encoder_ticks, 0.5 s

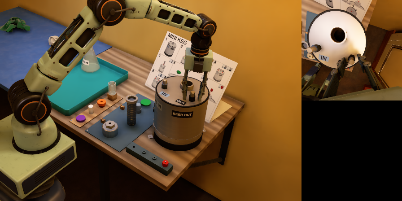R joints 24 39 -5 75 3 68 119, 549 -266 1045, -2 1 -100, 53 -85 -1, 44. Torso joints 400. Base. Camera -428 -765 1813, 65 46 -60, 60 -79 5
2320,2492,1989,2896,2086,2816,3398,44,400,0,0,2048

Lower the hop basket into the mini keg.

2321,2484,1990,2896,2089,2821,3396,64,400,0,0,2048
